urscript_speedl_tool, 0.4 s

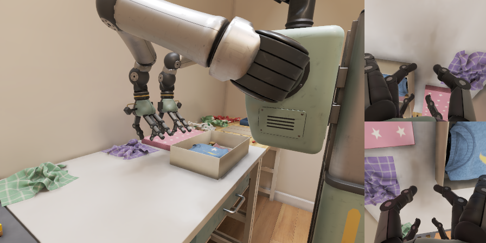R -55 224 886, 5 99 -11, 83 -10 -55, 34, tips 0 -27 145, 23 102 130, 0 26 147, -23 103 129. L -132 222 784, 14 99 -1, -83 12 55, 34, tips 0 26 145, 23 -101 130, 0 -25 147, -23 -103 129. Base. Camera 352, 1 19 98, 100 -5 0

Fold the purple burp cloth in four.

speedl(in_tool([0.050, -0.122, 0.022, 0.16, 0.10, 0.06]), a=5) # right
rq_move(184) # right
set_thumb([0.000, 0.000, 0.000]) # right
set_index([0.000, 0.000, 0.000]) # right
set_middle([0.000, 0.000, 0.000]) # right
set_ring([0.000, 0.000, 0.000]) # right
speedl(in_tool([-0.004, 0.129, 0.020, -0.17, 0.09, 0.00]), a=5) # left
rq_move(185) # left
set_thumb([0.000, 0.000, 0.000]) # left
set_index([0.000, 0.000, 0.000]) # left
set_middle([0.000, 0.000, 0.000]) # left
set_ring([0.000, 0.000, 0.000]) # left
set_base([0.000, 0.000, 0.000])
